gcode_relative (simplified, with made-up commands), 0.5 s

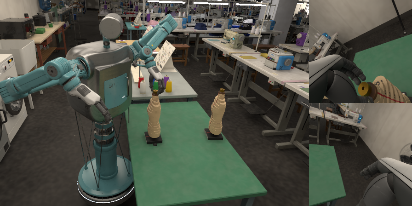R 418 -401 423, 0 31 -95, 100 0 0, 96, tips 15 -11 123, 21 103 125, 4 104 125. L 372 79 343, 0 0 -100, -99 11 0, 37, tips 15 -21 124, 24 -72 125, 7 -73 125. Base. Camera 1009 -907 866, -48 75 -46, 83 56 4

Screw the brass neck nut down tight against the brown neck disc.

T2 G91 G1 X-0.1 Y0.0 Z-0.1 A0.2 B-0.2 C57.0 S36.6
